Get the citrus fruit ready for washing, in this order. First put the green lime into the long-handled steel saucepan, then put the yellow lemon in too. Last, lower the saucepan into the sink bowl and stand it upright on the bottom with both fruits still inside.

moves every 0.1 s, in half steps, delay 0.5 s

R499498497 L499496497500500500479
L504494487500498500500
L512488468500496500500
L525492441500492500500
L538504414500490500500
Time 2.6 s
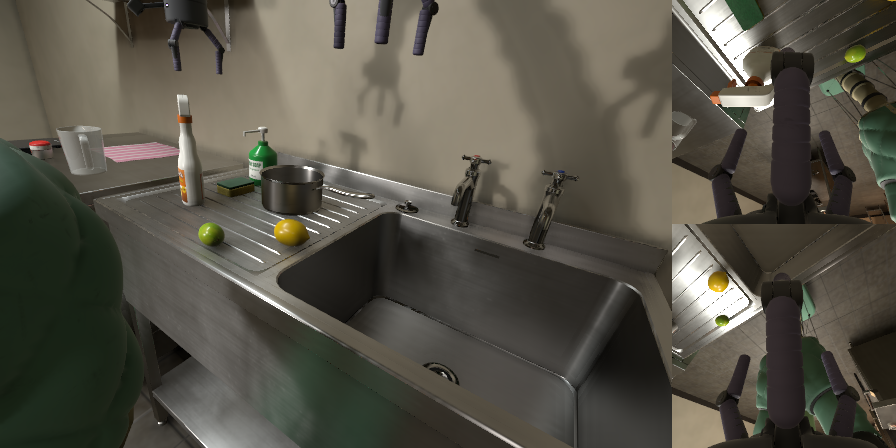C524 R513492355500600500582500443102e490392280 L420503445500600500582500443102e375403380

L544526396500486500500
L548550391500484500500
L545572395500482500500
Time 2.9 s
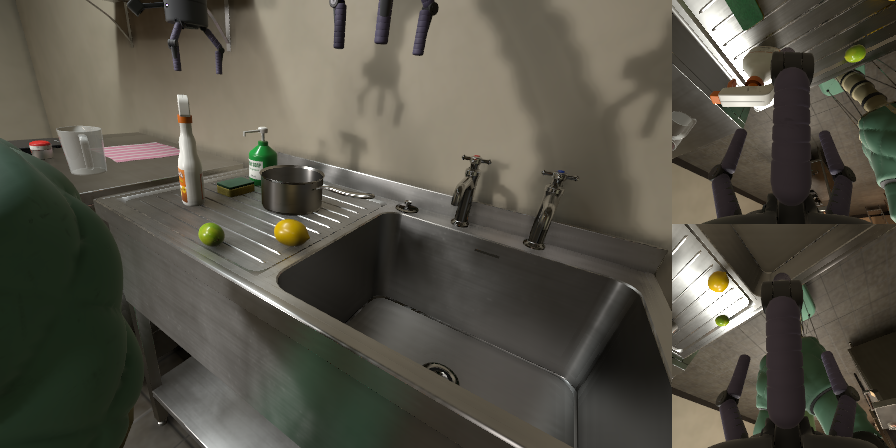C524 R513492355500600500582500443102e490392280 L420503445500600500582500443102e375403380

L542588402500480500500
L540598410500480500500
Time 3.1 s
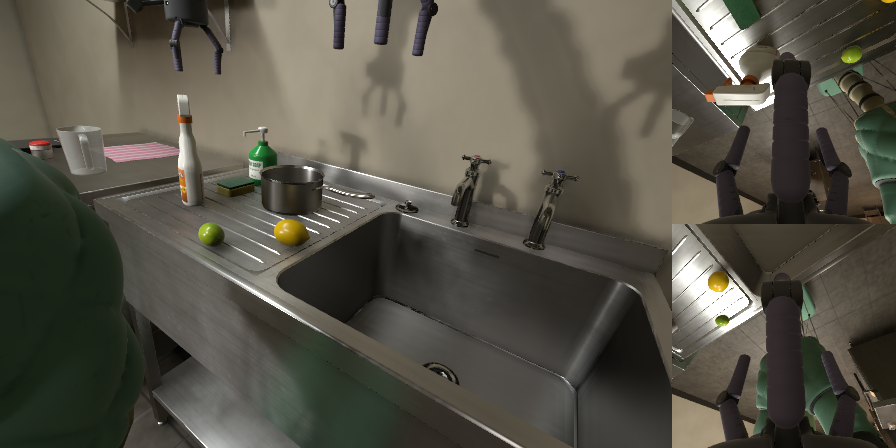C524 R513492355500600500582500443102e490392280 L421502442500600500583500445087e375402378

L536606415500480500500
R499496497 L534612421501480498500
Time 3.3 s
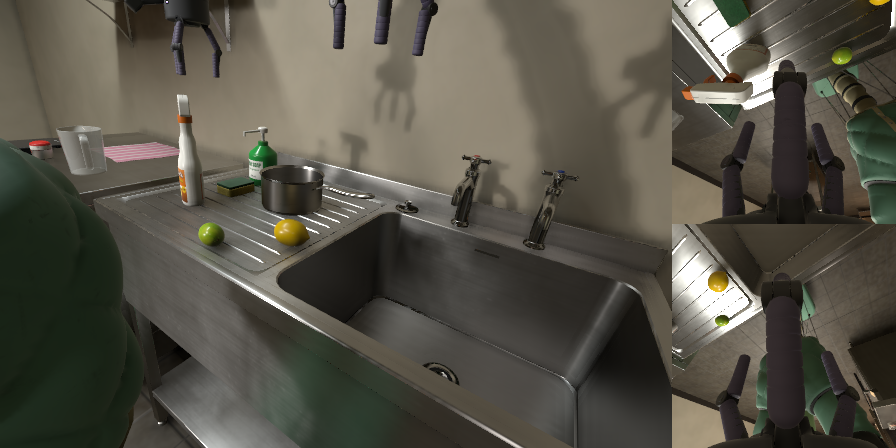C524 R513492355500600500582500443102e490392280 L425504435500600500585500447081e376400375

L531616424501480498500
L530618428501482498500
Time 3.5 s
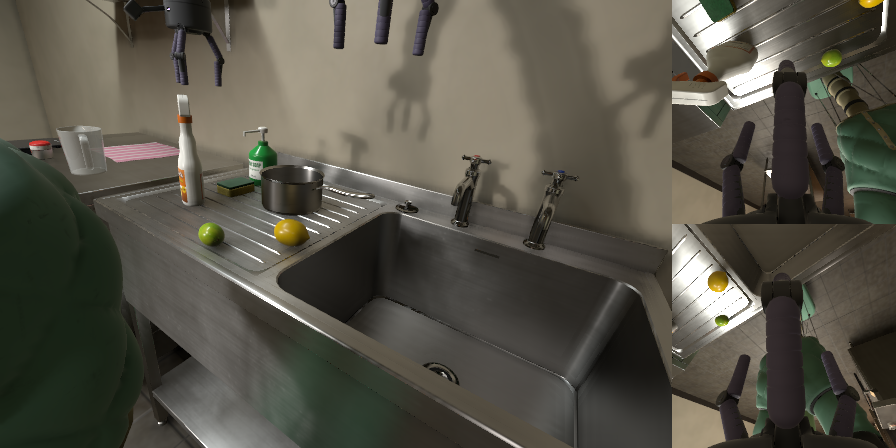C524 R513492355500600500582500443102e490392280 L428509426500600500587500452081e377399374

L529618430499484497500
L527614435499484497500
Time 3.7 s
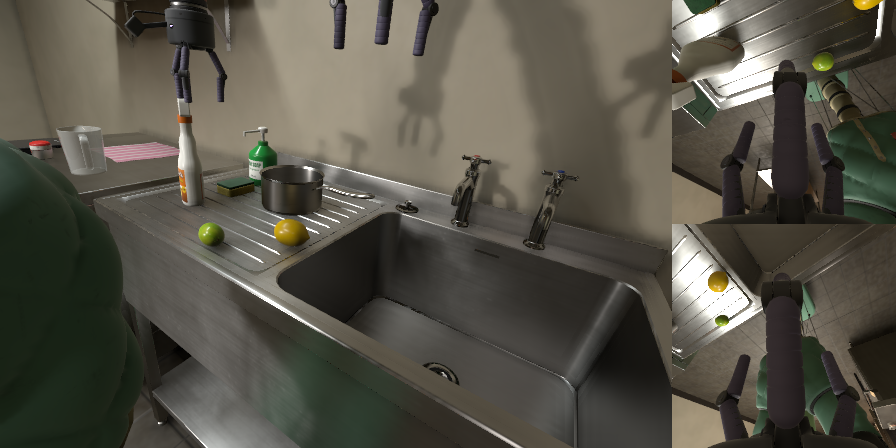C524 R513492355500600500582500443102e490392280 L432516419499600500590501457081e380400375

L524608438501486498500
L521590448500488500500
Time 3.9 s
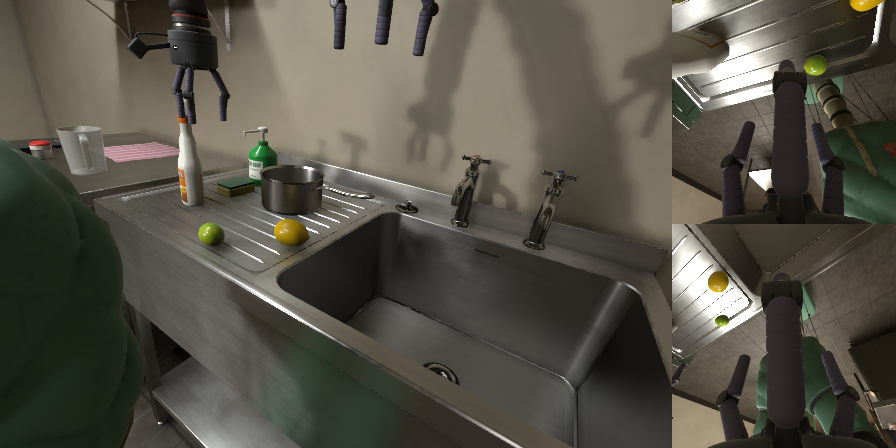C524 R513492355500600500582500443102e490392280 L435525413499600500592501461081e384403377

L515570459500490500500
L510544474
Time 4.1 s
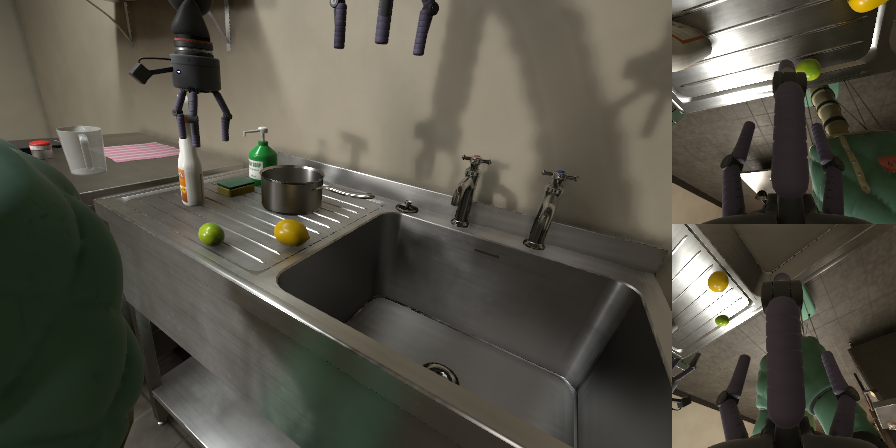C524 R513492355500600500582500443102e490392280 L437535407499600500594501466081e388407379

hold
hold
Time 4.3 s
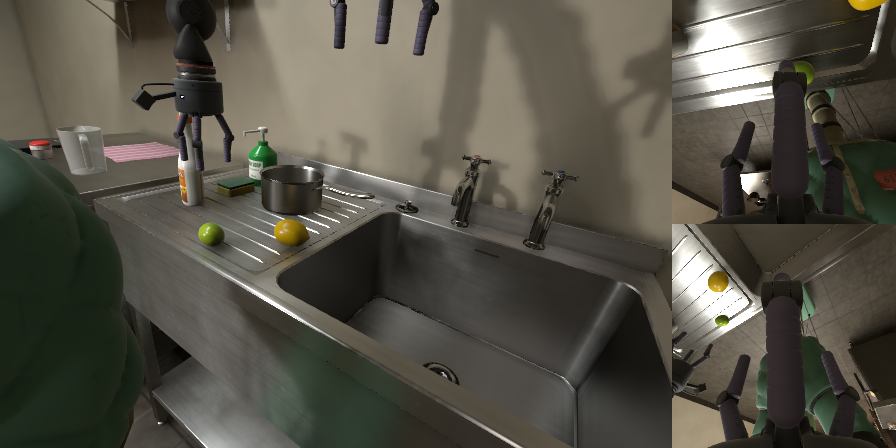C524 R513492355500600500582500443102e490392280 L439544402500600500596500471081e393412382

hold
L497498497
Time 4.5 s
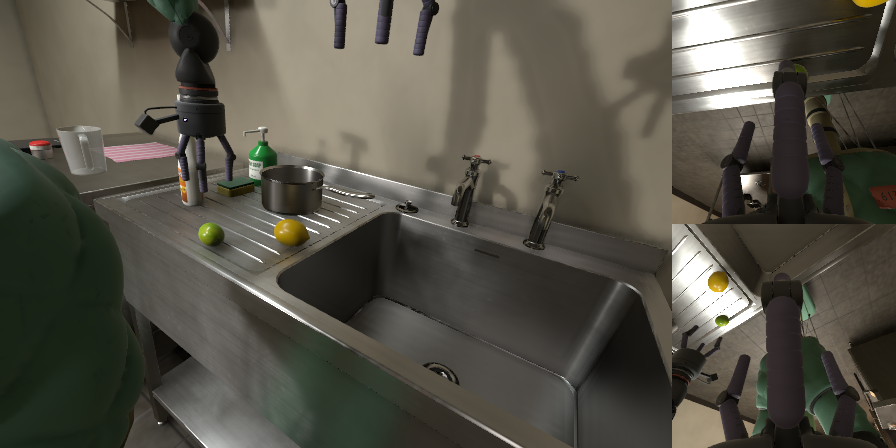C524 R513492355500600500582500443102e490392280 L441553398500600500597500474081e398417384

hold
L497502497
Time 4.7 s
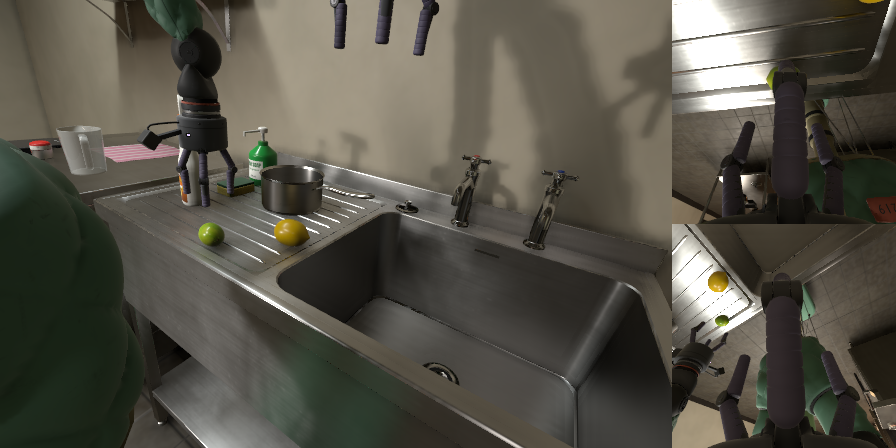C524 R513492355500600500582500443102e490392280 L443557395499600500597501476081e400420385

L498516499
L498536499
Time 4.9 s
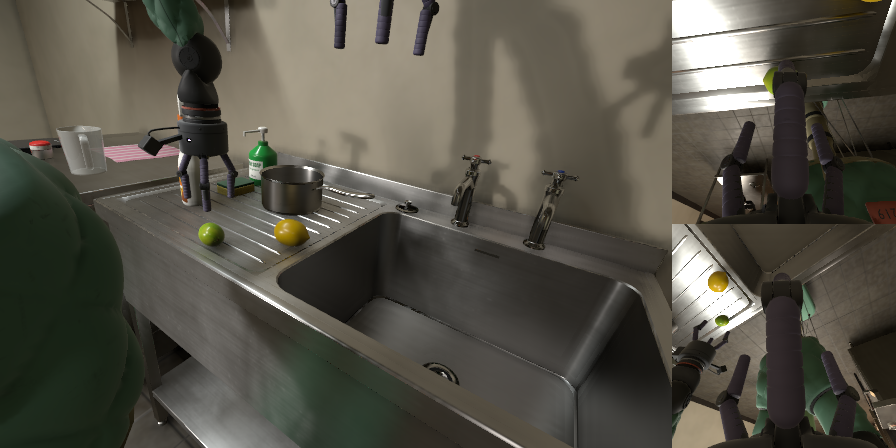C524 R513492355500600500582500443102e490392280 L443558395500600500597500477081e401421385

L497560501
L497578501
L496584499
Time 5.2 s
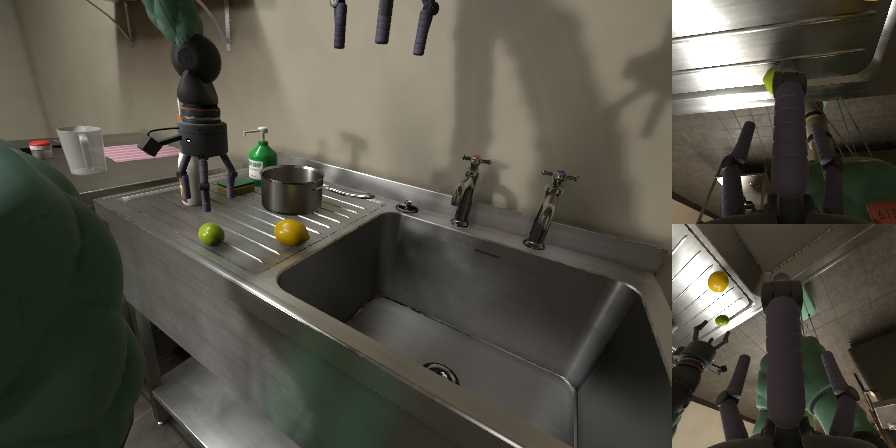C524 R513492355500600500582500443102e490392280 L443559395500600500597500477081e401421385

L496578499
L497562497e517558520
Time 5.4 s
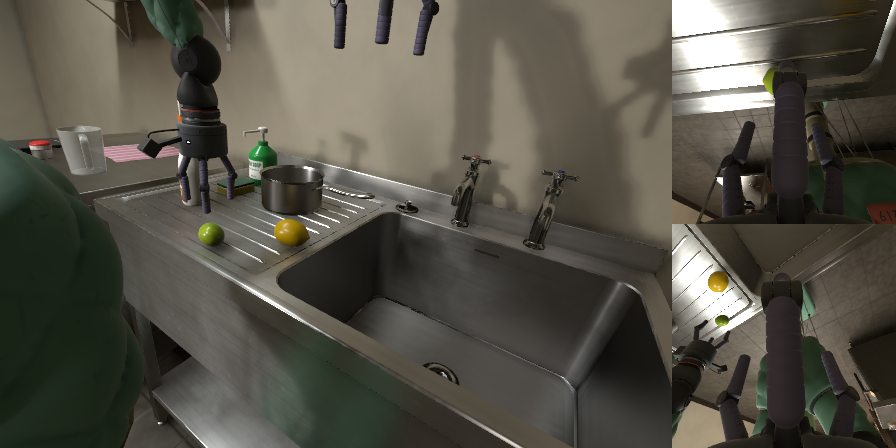C524 R513492355500600500582500443102e490392280 L443560395500600500597500477081e401422385

L499546497e515546518
L499526497
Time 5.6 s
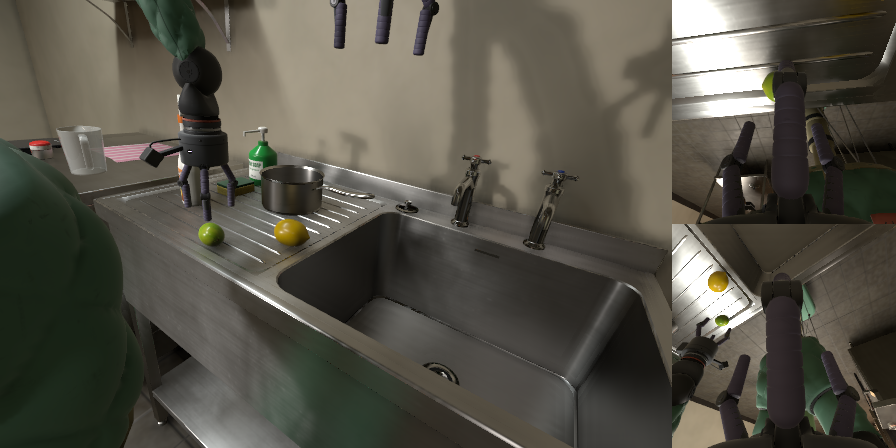C524 R513492355500600500582500443102e490392280 L443565395500600500597500477081e402425387

hold
hold
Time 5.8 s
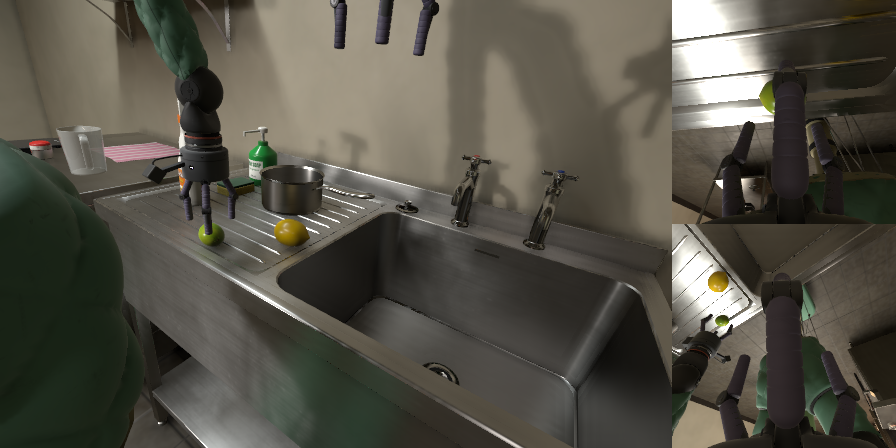C524 R513492355500600500582500443102e490392280 L443572395499600499597500477081e404431389

L499498497500500500462
hold
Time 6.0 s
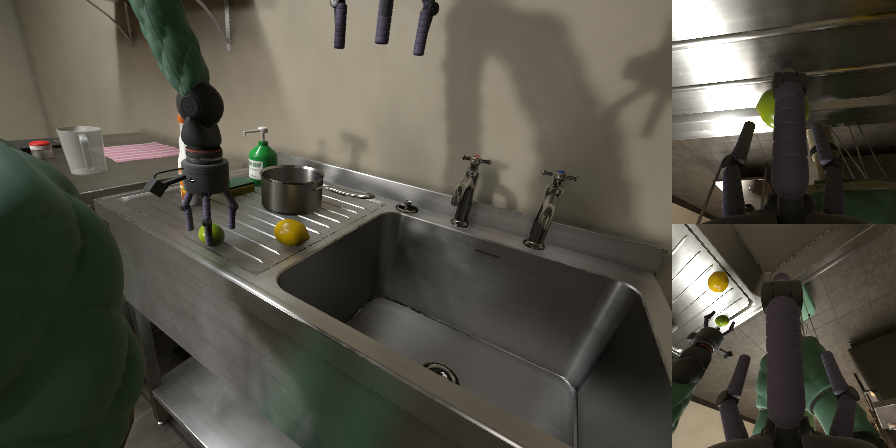C524 R513492355500600500582500443102e490392280 L442577395500600499597500477081e405436390

hold
hold
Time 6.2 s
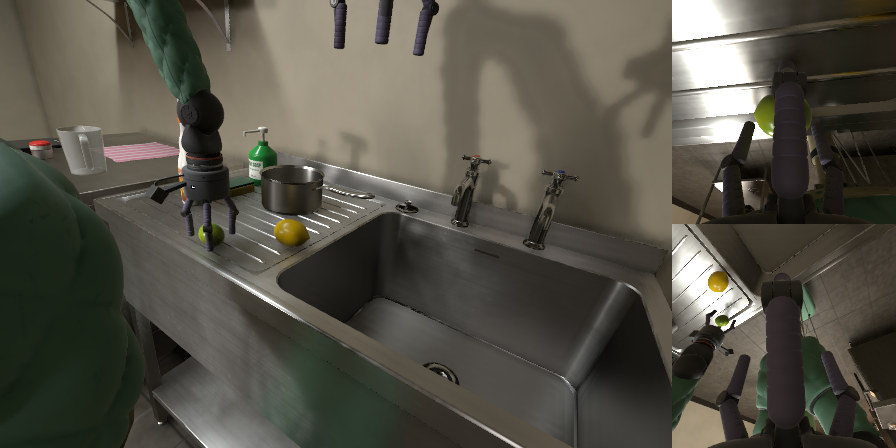C524 R513492355500600500582500443102e490392280 L442580395500600500597500477081e406439391

hold
hold
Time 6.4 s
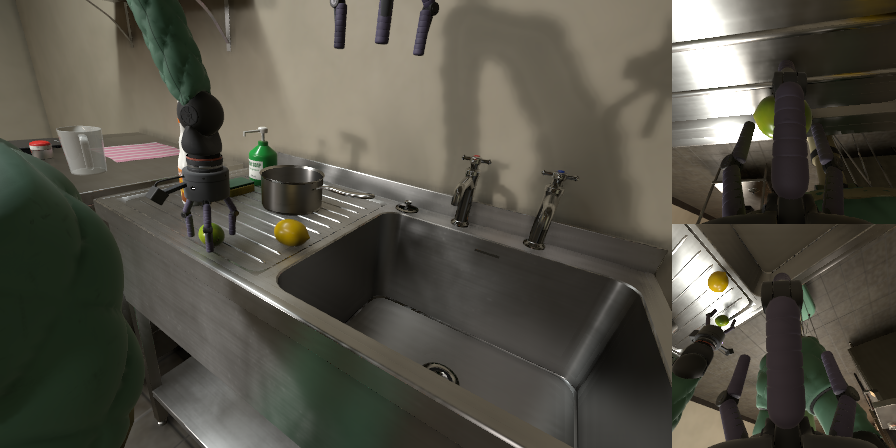C524 R513492355500600500582500443102e490392280 L442580395500600500597500477081e406439391

hold
hold
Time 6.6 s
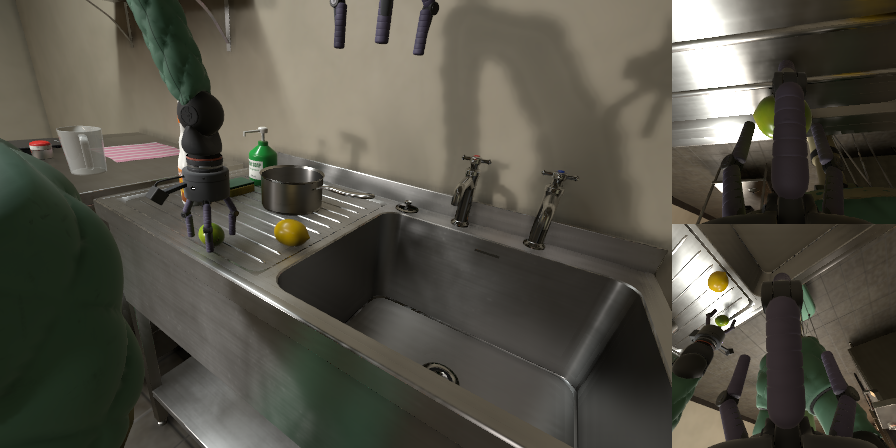C524 R513492355500600500582500443102e490392280 L443580395500600500597500477077e406439392

L498498499500500500494
hold
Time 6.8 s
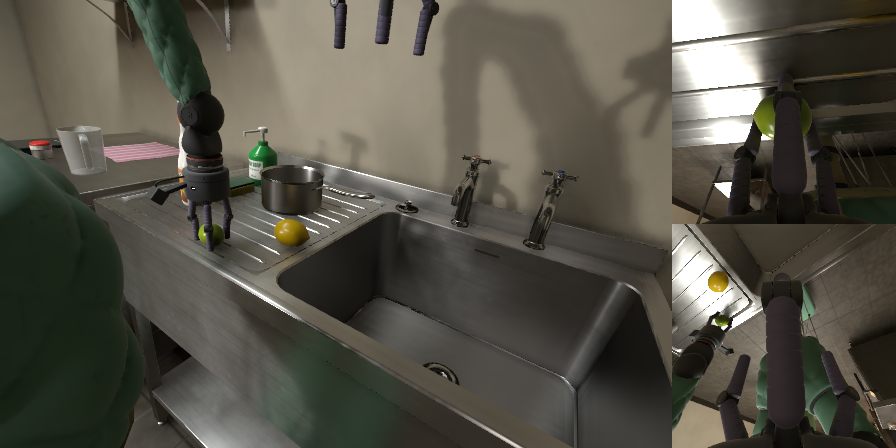C524 R513492355500600500582500443102e490392280 L443580395500600500597500477048e406439392

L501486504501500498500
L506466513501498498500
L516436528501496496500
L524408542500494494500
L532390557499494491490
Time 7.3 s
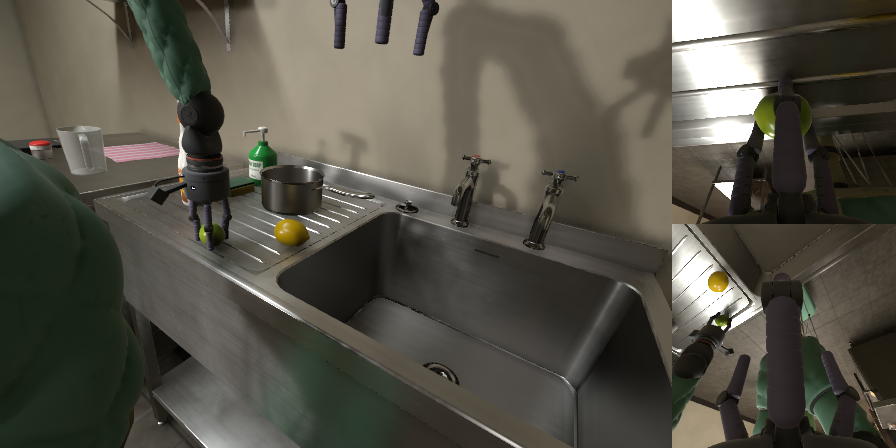C524 R513492355500600500582500443102e490392280 L443580395500600500597500477047e406439392

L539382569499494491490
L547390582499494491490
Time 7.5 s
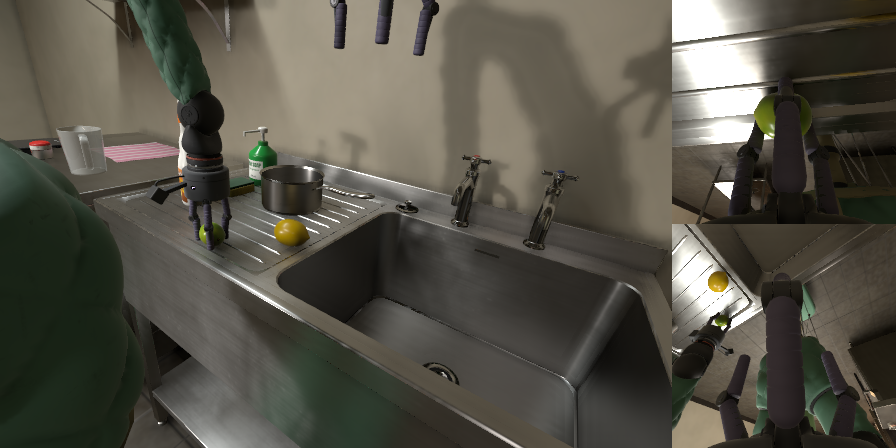C524 R513492355500600500582500443102e490392280 L443579395500600500597500477046e406439392

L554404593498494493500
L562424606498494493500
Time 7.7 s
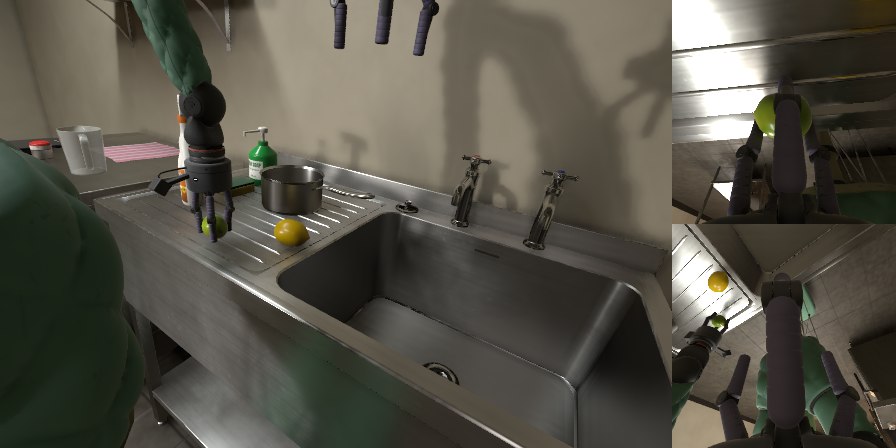C524 R513492355500600500582500443102e490392280 L444574398501600500598499478050e405436391

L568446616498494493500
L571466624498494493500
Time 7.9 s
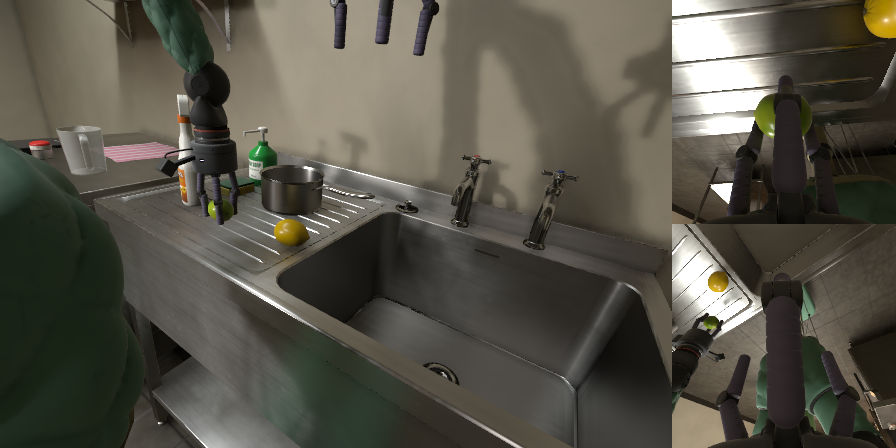C524 R513492355500600500582500443102e490392280 L447566402503600500598497480050e404430390

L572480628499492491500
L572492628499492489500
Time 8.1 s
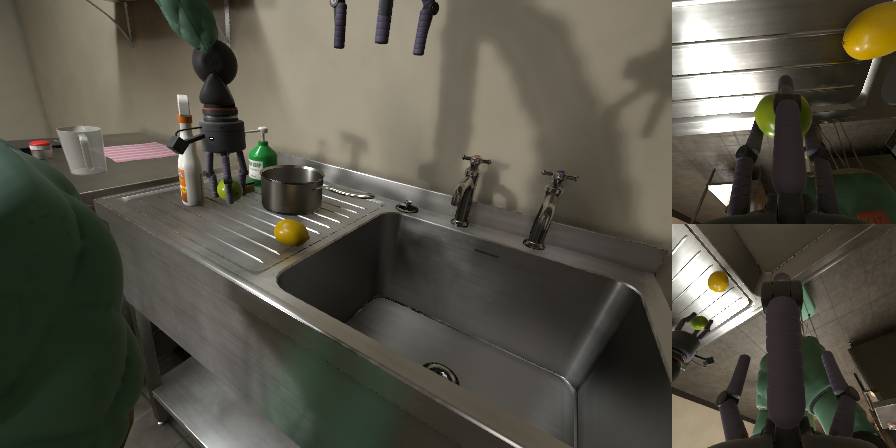C524 R513492355500600500582500443102e490392280 L450557409505600500598495481050e402425390

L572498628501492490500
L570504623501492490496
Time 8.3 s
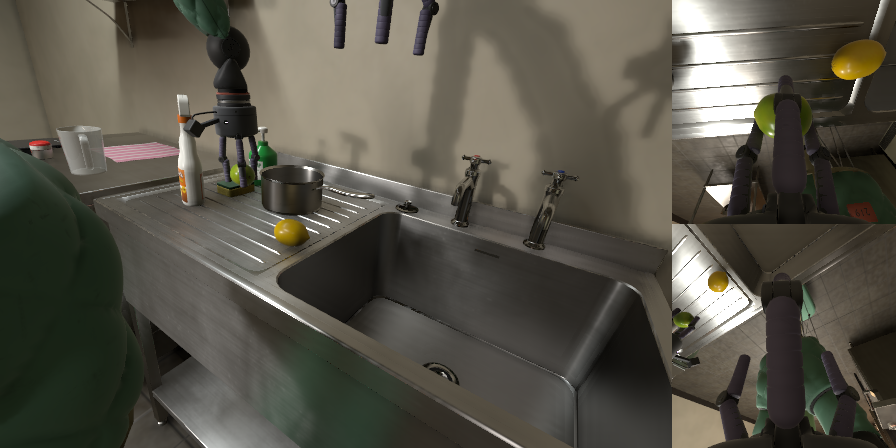C524 R513492355500600500582500443102e490392280 L455551417507600499598493483050e402423390

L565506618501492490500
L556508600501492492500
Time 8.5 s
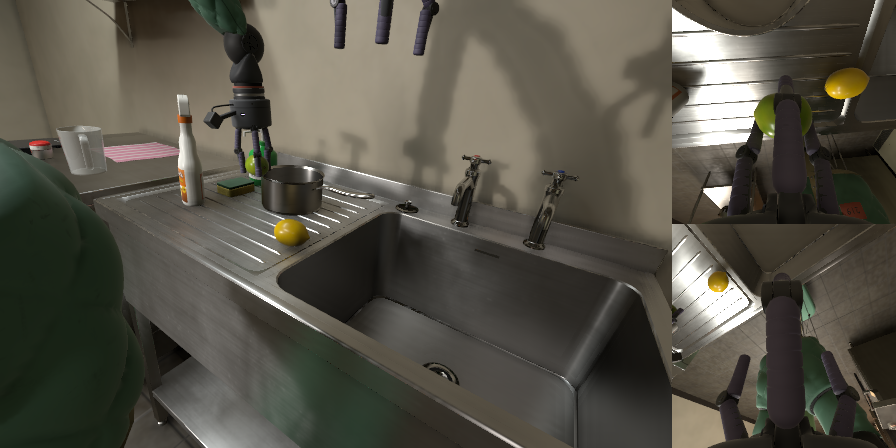C524 R513492355500600500582500443102e490392280 L461549427508600498598491485049e404425392

L542506577
L528504549501496496500
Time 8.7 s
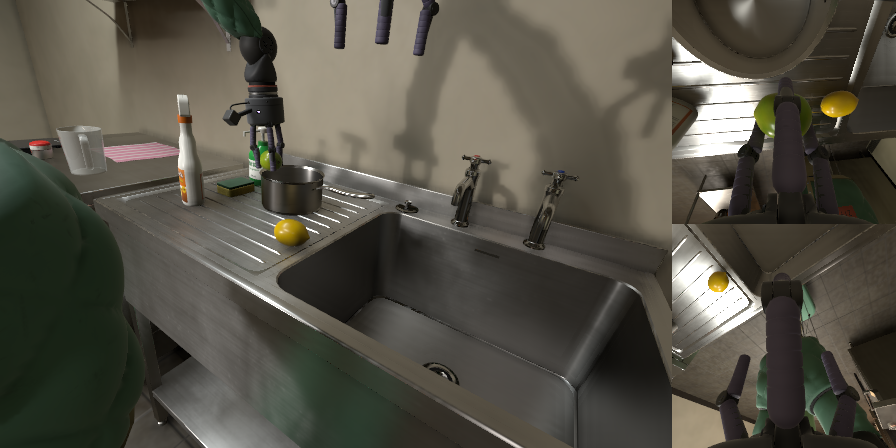C524 R513492355500600500582500443102e490392280 L467549438511599498599489487046e407430395

hold
hold
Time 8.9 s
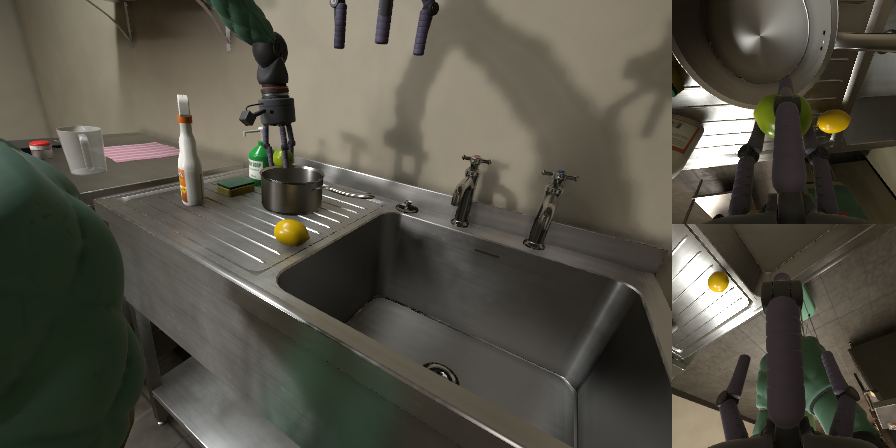C524 R513492355500600500582500443102e490392279 L472549448514599498598486489046e410437398

hold
hold
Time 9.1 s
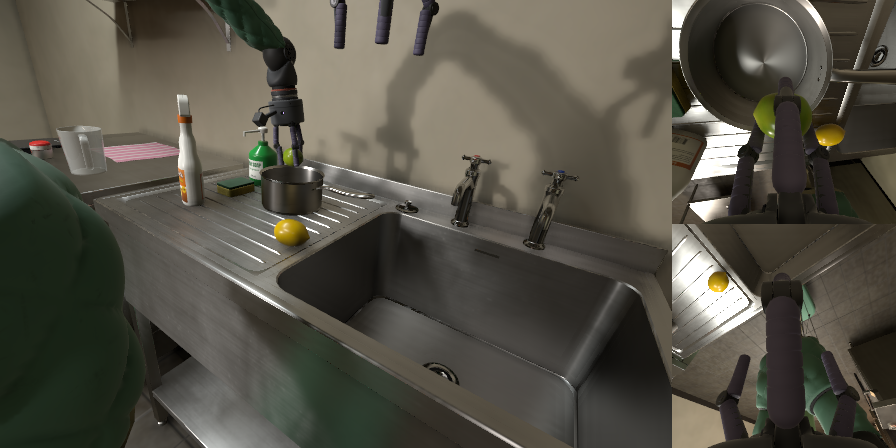C524 R513492355500600500582500443102e490392279 L477550456516599498598484491046e414446400

hold
hold
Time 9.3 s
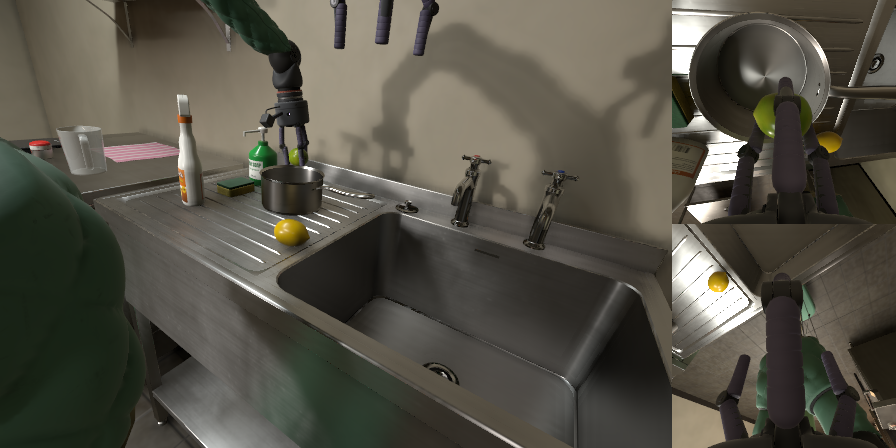C524 R513492355500600500582500443102e490392279 L479551460516599498598483492046e416452401

hold
hold
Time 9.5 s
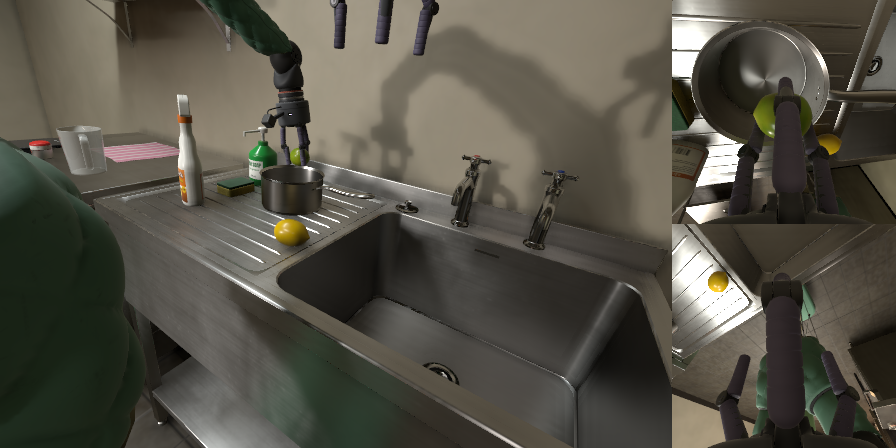C524 R513492355500600500582500443102e490392279 L480551461517599499598483492046e417453401

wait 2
L497492497
hold
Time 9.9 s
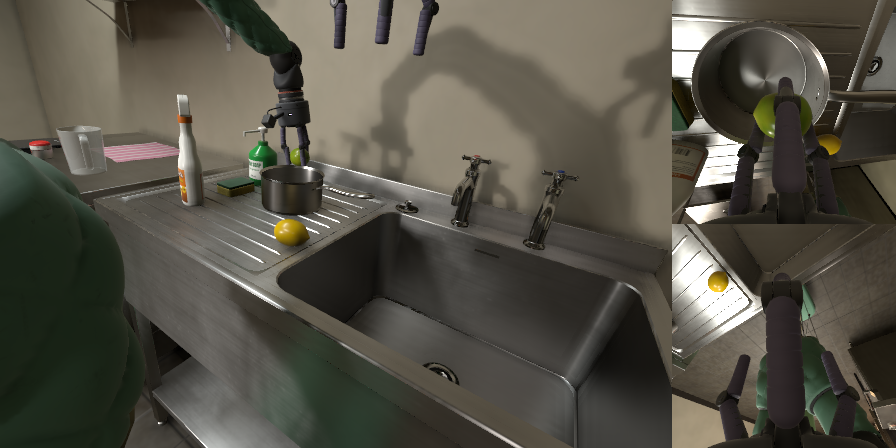C524 R513492355500600500582500443102e490392279 L480551461517599499598483492046e417453401

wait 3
L501520498
L505546497
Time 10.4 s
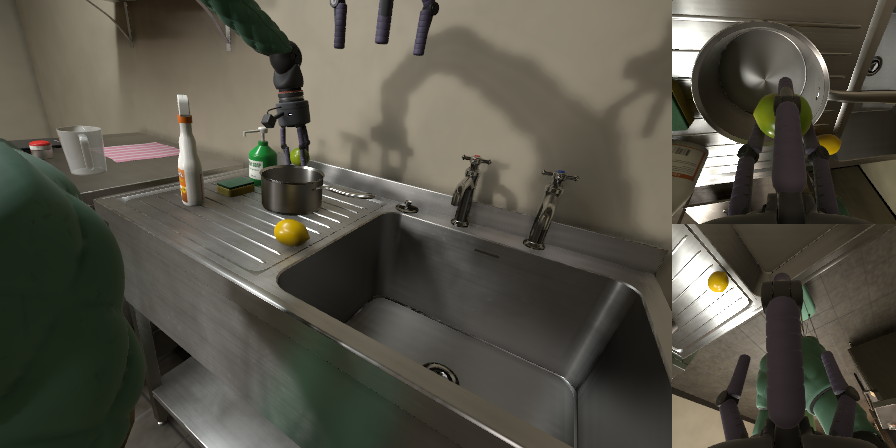C524 R513492355500600500582500443102e490392279 L480551461517599499598483492046e417453401

L511582497
L518602497
L518606497
